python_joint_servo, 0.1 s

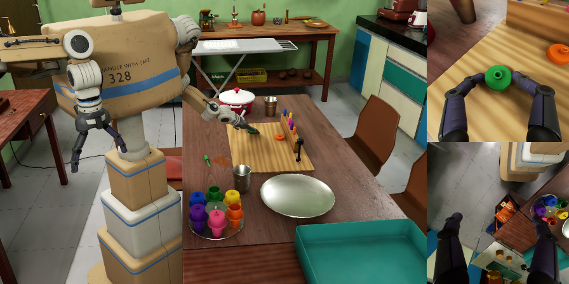R joints 116 43 -101 128 -84 19 84, 309 -269 361, 0 0 -100, 0 100 0, 126, tips 0 -74 146, 0 74 147. L joints -33 6 27 81 32 -27 138, 40 661 21, 5 79 -62, 100 -7 0, 50, tips 0 34 147, 0 -32 147. Torso joints 614. Base. Camera 1178 -628 882, -65 59 -48, 68 74 -2
right.servo_j([2.030, 0.752, -1.763, 2.238, -1.463, 0.335, 1.473])
right.gripper.move(0.126)
right.move_thumb(0.000, -0.074, 0.146)
right.move_index(0.000, 0.074, 0.147)
left.servo_j([-0.580, 0.103, 0.474, 1.417, 0.560, -0.469, 2.408])
left.gripper.move(0.050)
left.move_thumb(0.000, 0.034, 0.147)
left.move_index(0.000, -0.032, 0.147)
torso.move(0.614)
base.move(0.000, 0.000, 0.000)

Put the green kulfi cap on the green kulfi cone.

left.servo_j([-0.578, 0.103, 0.473, 1.412, 0.559, -0.472, 2.406])
left.gripper.move(0.032)
left.move_thumb(0.000, 0.028, 0.146)
left.move_index(0.000, -0.027, 0.147)
